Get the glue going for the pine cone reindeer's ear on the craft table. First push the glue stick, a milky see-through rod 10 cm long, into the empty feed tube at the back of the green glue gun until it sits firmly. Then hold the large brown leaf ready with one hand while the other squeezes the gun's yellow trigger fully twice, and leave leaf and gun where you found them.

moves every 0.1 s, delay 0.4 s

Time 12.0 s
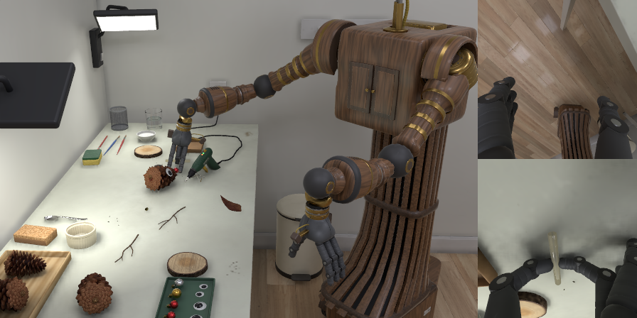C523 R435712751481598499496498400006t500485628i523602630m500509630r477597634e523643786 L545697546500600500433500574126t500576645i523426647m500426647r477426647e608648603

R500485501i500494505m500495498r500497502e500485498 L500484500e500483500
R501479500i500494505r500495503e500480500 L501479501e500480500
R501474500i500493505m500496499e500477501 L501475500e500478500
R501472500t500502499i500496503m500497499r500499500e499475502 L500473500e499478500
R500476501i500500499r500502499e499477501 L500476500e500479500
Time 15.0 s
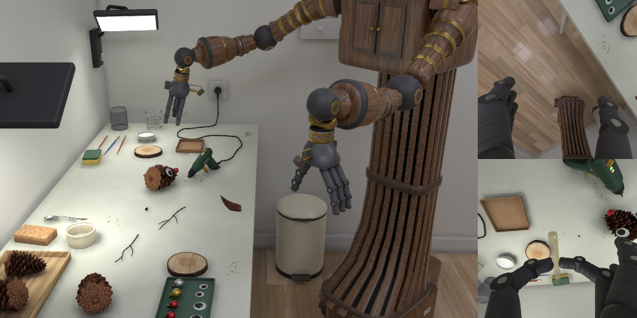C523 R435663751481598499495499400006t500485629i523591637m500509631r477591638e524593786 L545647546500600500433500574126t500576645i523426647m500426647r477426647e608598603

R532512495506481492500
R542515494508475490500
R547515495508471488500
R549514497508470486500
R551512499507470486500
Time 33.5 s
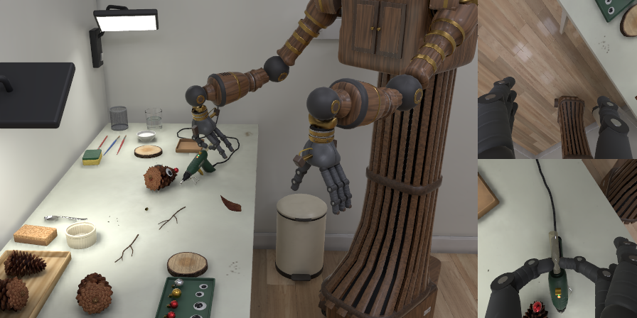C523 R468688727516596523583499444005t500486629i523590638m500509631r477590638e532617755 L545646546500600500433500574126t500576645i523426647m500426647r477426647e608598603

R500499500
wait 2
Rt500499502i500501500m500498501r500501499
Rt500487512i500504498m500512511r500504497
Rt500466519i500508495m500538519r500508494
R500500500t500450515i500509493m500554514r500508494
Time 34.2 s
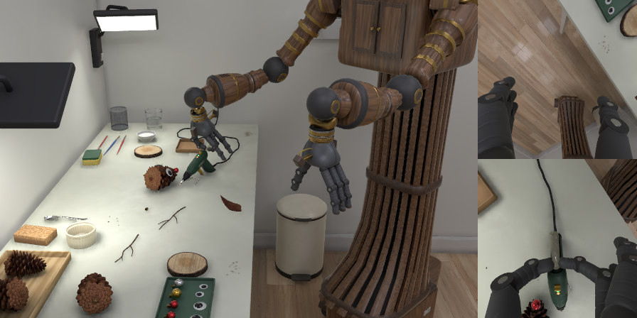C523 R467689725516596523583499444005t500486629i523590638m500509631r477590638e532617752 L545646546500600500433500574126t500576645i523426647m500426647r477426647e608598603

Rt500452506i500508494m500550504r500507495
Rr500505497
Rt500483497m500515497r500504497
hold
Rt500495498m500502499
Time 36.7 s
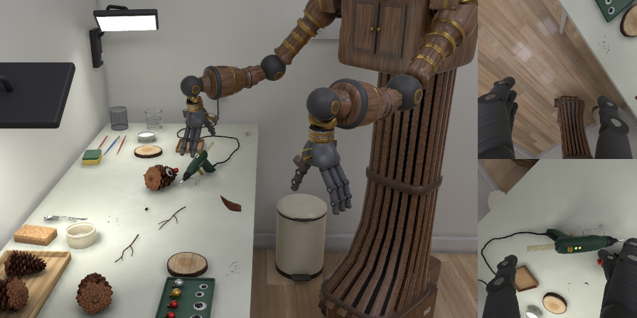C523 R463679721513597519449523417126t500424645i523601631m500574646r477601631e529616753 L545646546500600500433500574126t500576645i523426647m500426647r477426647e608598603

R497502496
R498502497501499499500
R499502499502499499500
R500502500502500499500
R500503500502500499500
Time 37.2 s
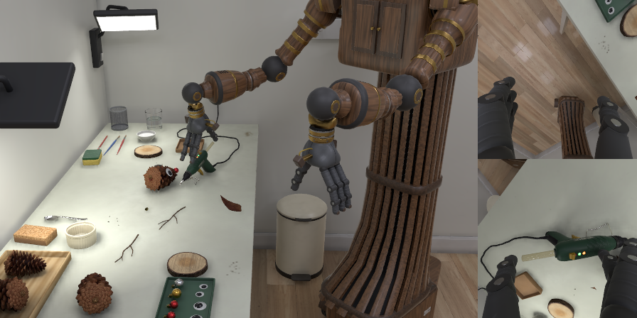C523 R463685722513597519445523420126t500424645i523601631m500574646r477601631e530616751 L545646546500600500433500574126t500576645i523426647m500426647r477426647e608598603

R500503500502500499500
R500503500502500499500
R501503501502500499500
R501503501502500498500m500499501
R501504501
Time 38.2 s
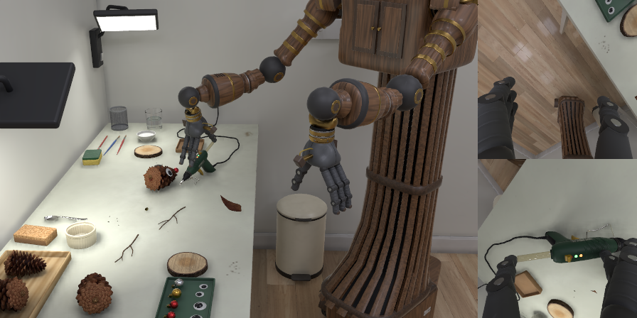C523 R462687720516596524447529421126t500424645i523601631m500576646r477601631e528616744 L545646546500600500433500574126t500576645i523426647m500426647r477426647e608598603

Rt500501500
Rm500493501
Ri500502498m500491502
Rm500490502
Rm500490502
Rt500505502i500502498m500491503r500501499
Rt500514505i500500499m500478506r500499501
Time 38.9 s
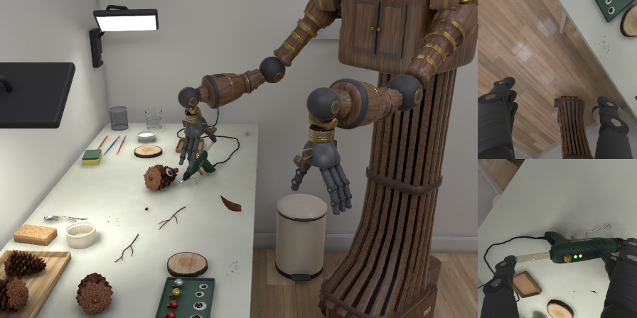C523 R462687720516596524446529421126t500424644i523600631m500576644r477601631e528616744 L545646546500600500433500574126t500576645i523426647m500426647r477426647e608598603

Rt500525507i500498502m500461507r500496503
Rt500533507i500495504m500449504r500494505
Rt500532507i500495504m500451503r500493505
Rt500532506i500494504m500453501r500494505
Ri500495504r500493505
Ri500496503r500493504
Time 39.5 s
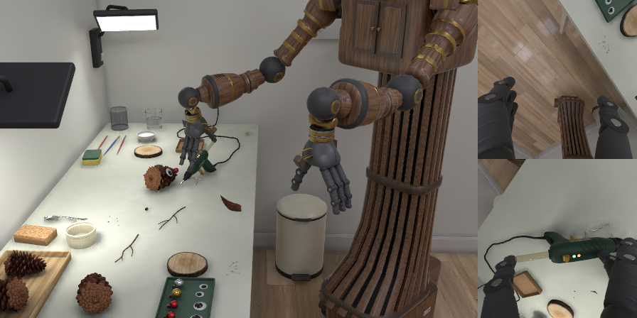C523 R462687720516596524447529421126t500424644i523598634m500571646r477599632e528616744 L545646546500600500433500574126t500576645i523426647m500426647r477426647e608598603

Ri500495503m500459500r500496503
Rt500527505i500498501m500462501r500496502
Rt500526505i500499501m500464501r500496502 L498500500
Rt500525504i500497501m500465501r500498501
Rt500524505i500497502m500466502r500497501
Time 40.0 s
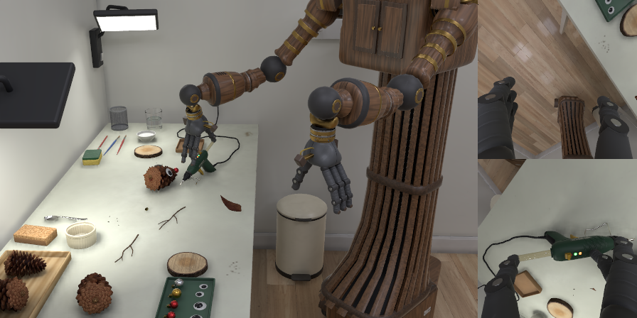C523 R462685720514596522446527420115t500429646i523591639m500561648r477589640e528616746 L546646546500600500433500574126t500576645i523426647m500426647r477426647e608598603

Rt500523505m500466502r500497502
Ri500497501m500467502r500497502
Ri500499500m500467502r500497501
Ri500499500m500466502r500499500
Rt500524505i500497501m500465502
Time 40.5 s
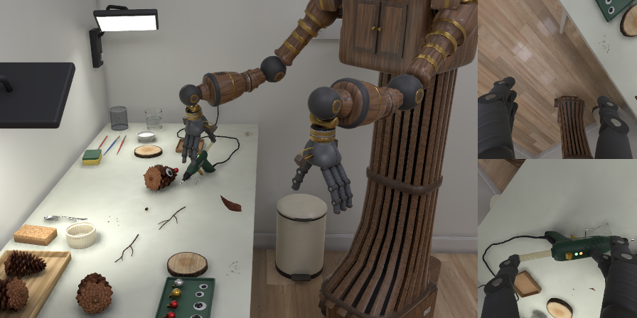C523 R462685720514596522446526420115t500429646i523586642m500562648r477583643e528616746 L546646546500600500433500574126t500576645i523426647m500426647r477426647e608598603

Ri500496502m500464501r500498501
Rt500525504i500496502
Ri500496501
hold
Rt500524505r500499500
Rm500465502
Rt500523505i500501500m500466502
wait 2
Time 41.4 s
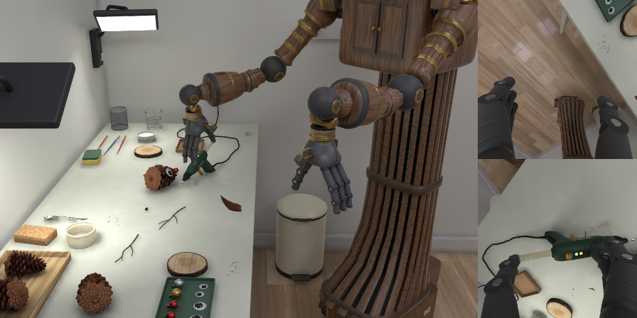C523 R462685720514596522446526420115t500429646i523577645m500562648r477578645e528616746 L546646546500600500433500574126t500576645i523426647m500426647r477426647e608598603

hold
Rt500524505m500465502
hold
Rm500464501
Rt500525504m500463501
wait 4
Rt500524505m500464502
Rt500523505
Rm500465502
hold
Rm500464501
Rt500524504m500463501
Rt500525504m500462501
hold
hold
Rm500463501
Rt500524504
hold
Rt500523505m500464502
hold
Rm500465502
hold
Rt500519504m500470502
Rt500507502m500489502
Rt500499500m500501500
Rt500498500m500502500
Rt500498500m500503500
Rm500502501
hold
Rt500501501
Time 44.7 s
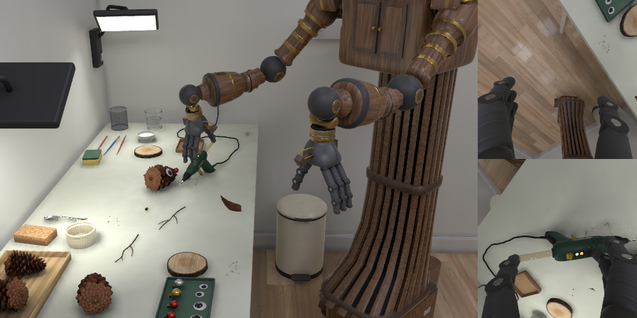C523 R462686720515596522446527420118t500428646i523578645m500564647r477578645e528616746 L546646546500600500433500574126t500576645i523426647m500426647r477426647e608598603

Rm500497503
Rm500496503
R502505502
R502502502t500502501m500495503
R502498502
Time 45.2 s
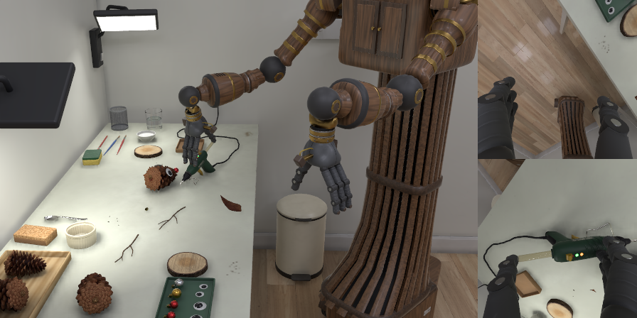C523 R462686720515596523446528420126t500426646i523578645m500571646r477578645e528616745 L546646546500600500433500574126t500576645i523426647m500426647r477426647e608598603

R501493501m500494502
R500487499t500500499
R497478494t500499499m500496500
R494472490t500498499i500512494m500505498r500512494
R494475491t500497499i500514492m500508498r500514492
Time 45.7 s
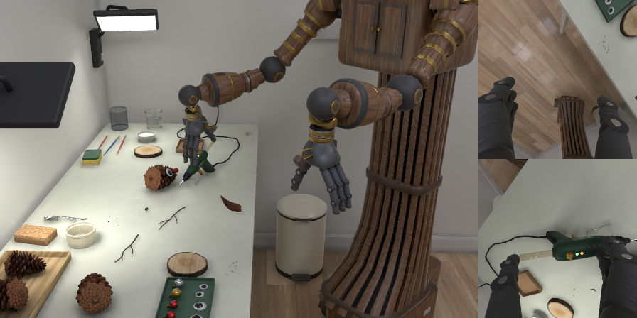C523 R462685720516596524447529421124t500428647i523578645m500570649r477578645e528616746 L545646546500600500433500574126t500576645i523426647m500426647r477426647e608598603

R495482493i500514492m500508498r500514492
R497491497t500498499i500513491r500513491
Ri500510493m500502499r500511492
Ri500508494r500508494
R501499500
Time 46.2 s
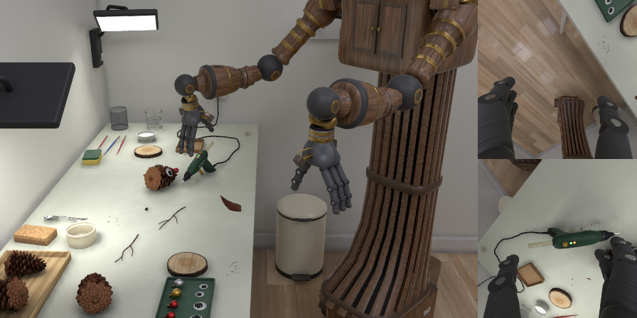C523 R460674717517595525447530421125t500426646i523587641m500569648r477586641e525614744 L545646546500600500433500574126t500576645i523426647m500426647r477426647e608598603

Ri500502498r500502498
hold
Li500496498r500496498
Ri500503498 Li500487494r500487494
Rr500503497 Li500481490r500481490
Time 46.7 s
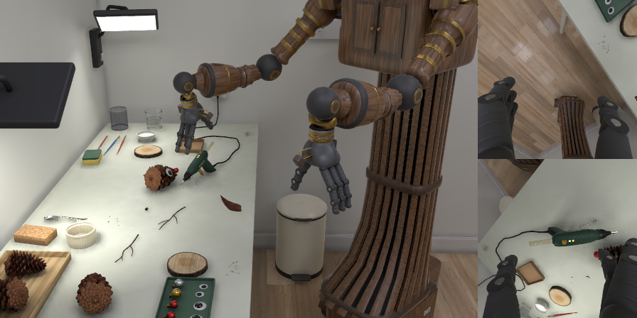C523 R460672716517595525447531421126t500425645i523602630m500574647r477601631e525613743 L545646546500600500433500574126t500576645i523426647m500426647r477426647e608598603

R500500500i500502498 Li500477486r500477486
Li500483488r500483488
hold
hold
hold
hold
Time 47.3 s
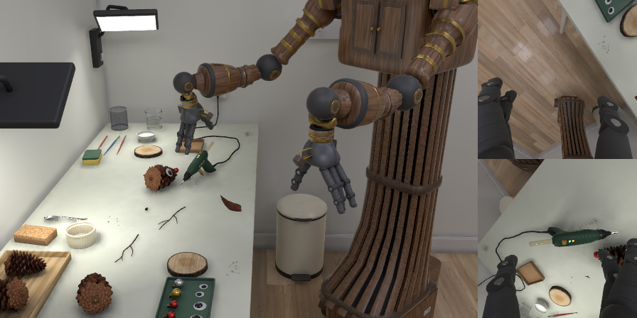C523 R460672716517595525447531421126t500425645i523603629m500574647r477601631e525613743 L545646546500600500433500574126t500576645i523407637m500426647r477407637e608598603

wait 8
R502501496500501501500t500503500m500497500r500502498 L498502504502501502500t500497500m500504500
R505502489t500512500m500488500 L494505509504502504500t500488500m500512500
R509503479499502502500 L488509516508504507500m500512500
R513504470498504504500t500510499m500490499 L481512525512506511500t500490499m500511499
R518504460497506505500t500508499m500490499 L476514534515507515500t500492499m500511499
R523504453497506506500t500506500m500489500 L472512542518507518500t500493500m500512500
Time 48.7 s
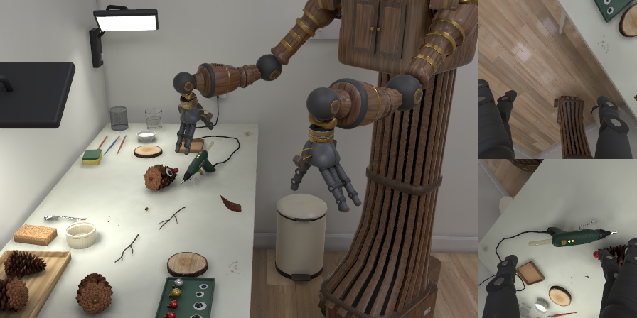C523 R460672716517595525446530421126t500425645i523603629m500573647r477601631e525613743 L545647546499600501433498574126t500575645i523398630m500427647r477398630e609598603

R525502450496507506500t500506500m500488500 L471508544521506520500t500494500m500513500
R527500450495508506500t500506500m500488498 L471503544522505521500t500494500m500513501
R527497450495509506500t500508500m500488494 L473497541521503522500t500492499m500512500
R528494450494510505500t500508499m500487487 L475492538521501522500t500491500m500512500
R528491452493510505500t500509499m500489486 L477487533521499522500t500491500m500512500
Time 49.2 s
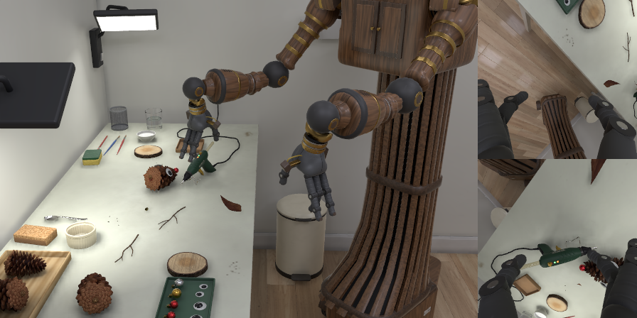C523 R468675697511597521438523425097t500440645i523603629m500554647r477600632e532619734 L533653562478594525446467577095t500560645i523398630m500447646r477398630e610601605

R528490455493511504500t500509497m500496493 L479484529521497521500t500491500m500512500
R525490462494510503500t500510494m500498496 L484483521518496518500t500490500m500505500
R520490470495508503500t500510490 L488485514515496515500t500491500m500505500
R514492480496506502500t500509489 L492489508511497511500t500489500
R508495488497503501500t500504493 L496493504507498506500t500488500
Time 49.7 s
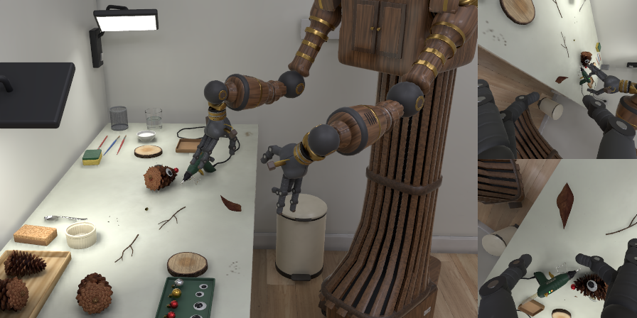C523 R481673672504599510425510434069t500449645i523603629m500535637r477600632e545624720 L519651583451566556469426560070t500551645i523398630m500463647r477398630e612604607

R503498494499501500500t500502495 L498496502503499503500t500492500
Rt500502496 Lt500495499i500501500m500510498r500501500
Rt500501501i500499501m500498499 Lt500497500i500500499m500500499r500500499
Rt500502503i500496504m500494498r500500499 Lt500494499i500500499m500505499r500500499
Rt500501499i500499500m500501500r500503498 L501500500t500497500i500498499m500495501r500498499
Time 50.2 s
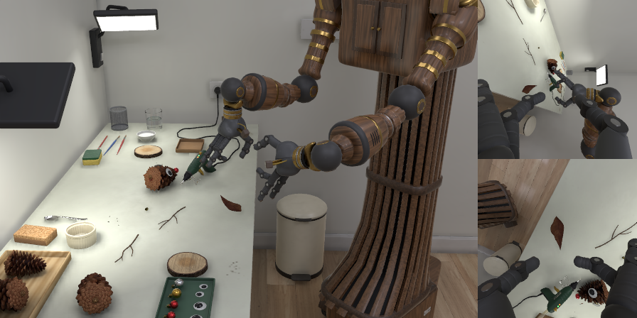C523 R492668655500600501416500446050t500464634i523603629m500531631r477600632e555625712 L511643592433533567489407535047t500538645i523398630m500473647r477398630e613607609

R501503501i500501499r500504496e500504501 L501504500i500499500r500499500e500504500
R501511501t500500497i500502498r500504496e500512501 L500511500e500512500
R500519500r500504496e500519501 L500518500e500519500
R499524500e500521501 L500524500e500521500
R500526500r500504496e500521501 L500526500e499520499
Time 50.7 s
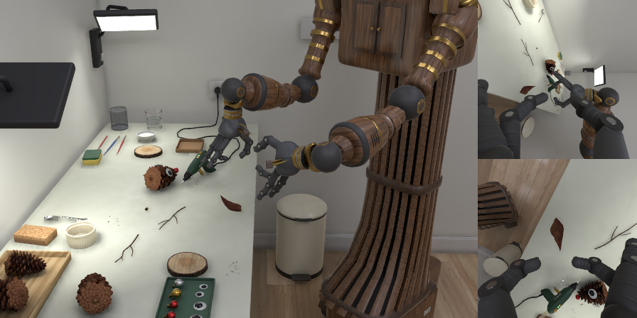C523 R492668654500600500416500446044t500467632i523601631m500528630r477598633e554625711 L511642592432531567491406534034t500529645i523398629m500477646r477398629e613607609

R501523500e501521501 L500523500e499520500
R501520500e500521500 L500520500e500520500
R500520500e500521500 L500520500e500521500
R500521500e500521501 L500521500e500522500
R500521500r500504496e500521501 L500521500e501522501
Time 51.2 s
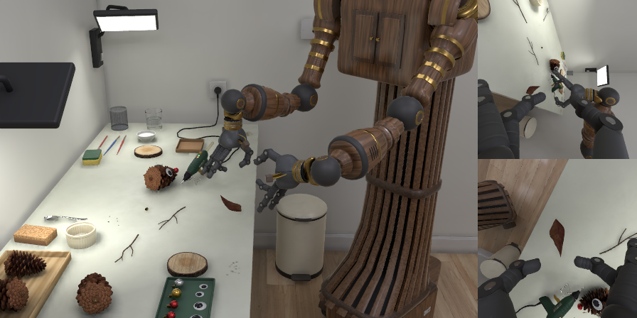C523 R492679655500600500416500446047t500467629i523603629m500532631r477599632e555634712 L511653592433531567490406533038t500529645i523398629m500473647r477398629e613616609

R500519500e500521501 L500518500e501522501
R500513501e499520500 L501513501e502523502
R500505501r500504496 L501506501e501514502
hold
hold
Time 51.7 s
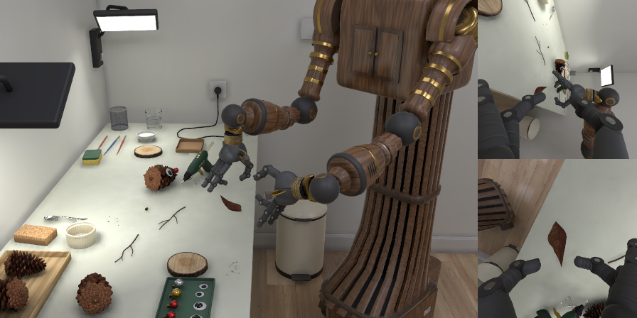C523 R492691654500600500416500446047t500467629i523603629m500532631r477599633e555646711 L511665592432531567491406534038t500529645i523398629m500473647r477398629e613627608

Rr500504496
L500500500
R500501500
R500505500
R501511500r500504496
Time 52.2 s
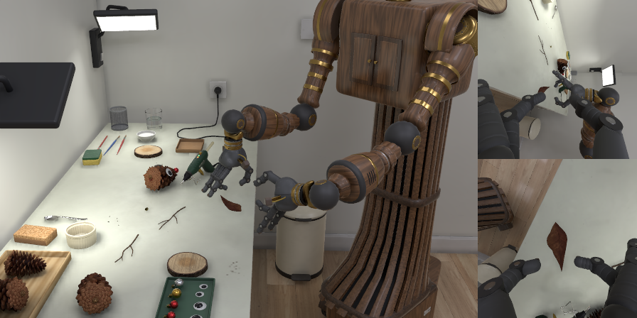C523 R492694655500600500416500446047t500467629i523603629m500532631r477598633e554651711 L511668592433531567491406534038t500529645i523398629m500473647r477398629e613633609

R500520500
R500527499
R500527499r500506494
R500523500499500500500
R500518500
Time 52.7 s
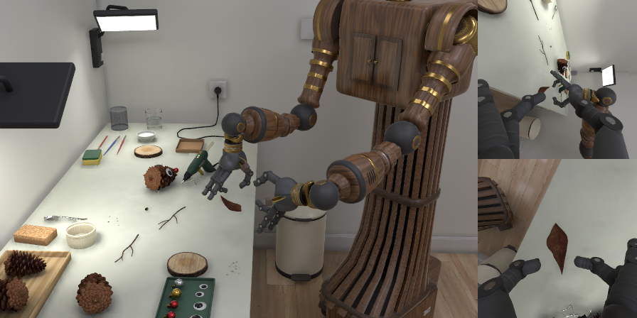C523 R492698655500600500416500446047t500467629i523603629m500532631r477598633e555651712 L511668592433531567491406534038t500529645i523398629m500473647r477398629e613633609

R500514501r500504496
R500509500
R501506500
R500503500r500506495
hold
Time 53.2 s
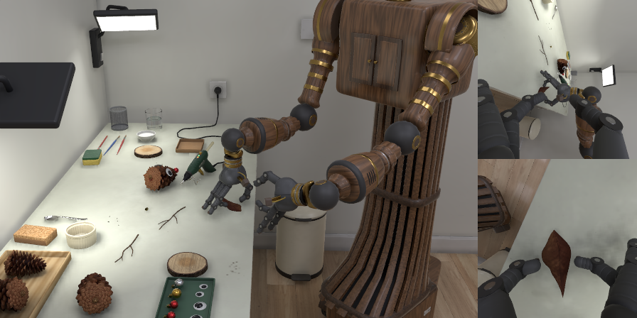C523 R492710654500600500416500446047t500467629i523603629m500532631r477599632e555652712 L511668592432531567491406534038t500529645i523398629m500473647r477398629e613633609

hold
Rt500502501m500497501r500502498
Rt500504501m500495501
hold
Rt500507500m500495500r500501499
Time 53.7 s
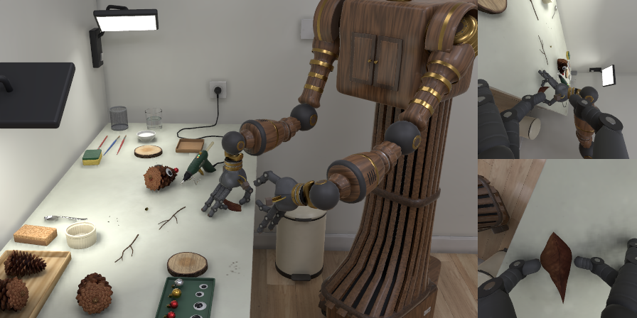C523 R492712654500600499416499446047t500467628i523603629m500532630r477602630e555652712 L511668592432531567491406534038t500529645i523398629m500473647r477398629e613633609

Rt500501500m500499500
Rt500502499i500498502m500496499r500500499
Rt500503499i500494505m500494498r500497502
Rr500495504
Rt500504499i500494505r500495504
Ri500494505r500495504
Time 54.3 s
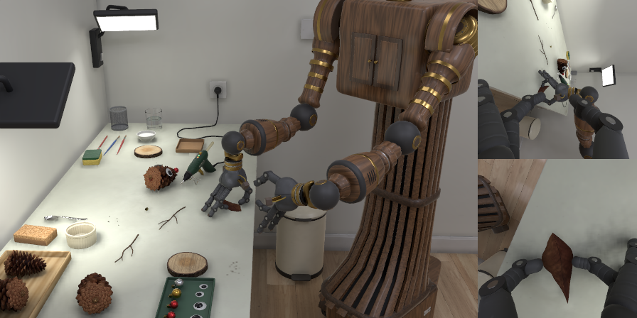C523 R492712654500600500416500446041t500470629i523603629m500529631r477601631e555652712 L511668592432531567491406534038t500529645i523398629m500473647r477398629e613633609

hold
Ri500494505r500495504
R502500501 L500499501
R502496501 L500497502
R502492501 L500496504501501500500
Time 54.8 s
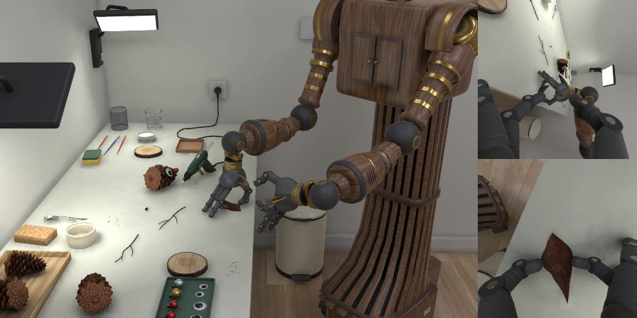C523 R492712654499600499416499446041t500470629i523598634m500528630r477597634e555652712 L511668592432531567491406534038t500529645i523398629m500473647r477398629e613633609

R501489501 L501495505502501500500
R500481500500501499500 L501493506503502500500
R499474498500503500500 L501492509503502500500
R498473491500511500500 L499491512503502500500
R496475483499521500500 L499492515504503500500
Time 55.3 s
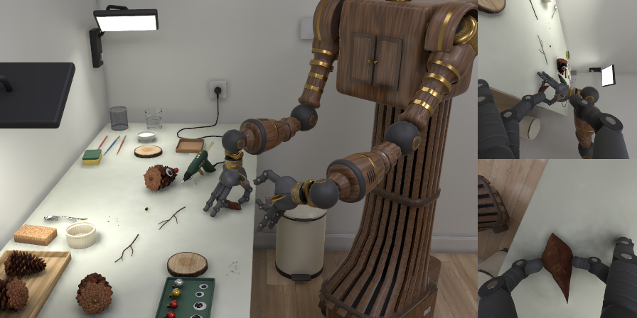C523 R492710654499600499416499446041t500470629i523593637m500528630r477593637e556652713 L511667593433531568491406533038t500529645i523398629m500473647r477398629e613634609

R495478477498527500500 L496494516504503501500
R495481474497530499500 L494498517503503501500
R495481474497531499500 L493501517503502500500
R495480474497532500500 L491503516
R496479474497532500500 L491506514
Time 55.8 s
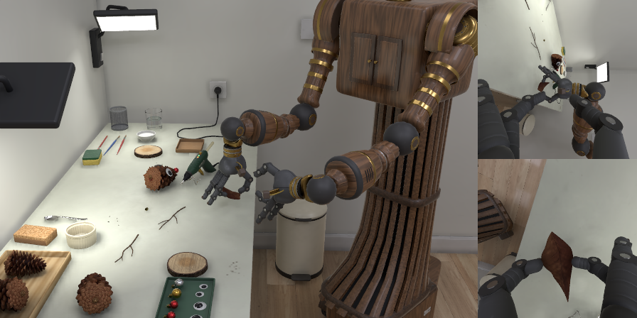C523 R491698650499600499408499462041t500470629i523592638m500528630r477592638e554650709 L511663598436526572492404528038t500529645i523398630m500473647r477398630e613635612

R497478475497531499500 L492508513500501500500
R497478475497531498500 L493508512
R497478475497532498500 L493507510
R498477475497532498500 L495505507
R499477476497530499500 L497503506
